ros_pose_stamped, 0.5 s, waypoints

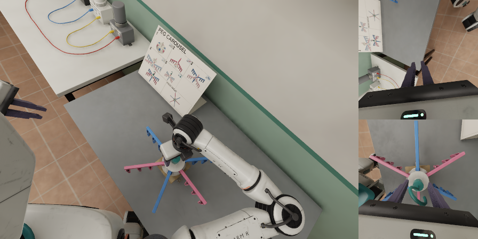R 331 -299 178, 0 0 -100, 50 -86 0, 66. L 438 196 250, 37 -21 -90, -83 37 -43, 19. Base. Camera 134 -224 832, 49 -11 -86, 3 -99 14
right_pose: {position: {x: 0.3307, y: -0.2990, z: 0.1778}, orientation: {x: 0.966, y: 0.260, z: -0.002, w: 0.001}}
right_gripper: {position: 0.0665}
left_pose: {position: {x: 0.4380, y: 0.1961, z: 0.2503}, orientation: {x: -0.527, y: 0.821, z: -0.192, w: 0.105}}
left_gripper: {position: 0.0188}
base: {forward: 0.0000, left: 0.0000, turn_left: 0.000}

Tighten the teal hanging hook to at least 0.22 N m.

right_pose: {position: {x: 0.3304, y: -0.2989, z: 0.1777}, orientation: {x: 0.694, y: 0.720, z: -0.001, w: -0.001}}
left_pose: {position: {x: 0.4380, y: 0.1961, z: 0.2504}, orientation: {x: -0.527, y: 0.821, z: -0.192, w: 0.105}}
